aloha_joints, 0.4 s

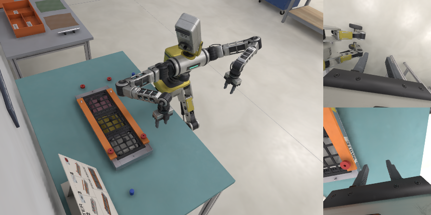R joints 99 86 -82 114 97 -105 -152, 342 -403 123, 0 0 -100, 0 100 0, 50. L joints 128 48 -110 126 -64 84 -18, 329 163 142, 0 0 -100, 100 1 0, 50. Torso joints 353. Base. Camera 1062 -1014 1267, -53 44 -73, 55 83 9
[2.239, 0.838, -1.917, 2.193, -1.122, 1.463, -0.312, 0.45, 1.722, 1.507, -1.432, 1.986, 1.698, -1.831, -2.647, 0.46, 0.353, 0.000, 0.000, 0.000]

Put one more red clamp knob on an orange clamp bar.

[2.241, 0.840, -1.916, 2.197, -1.121, 1.463, -0.309, 0.45, 1.723, 1.510, -1.431, 1.990, 1.699, -1.832, -2.646, 0.46, 0.353, 0.096, 0.000, 0.008]
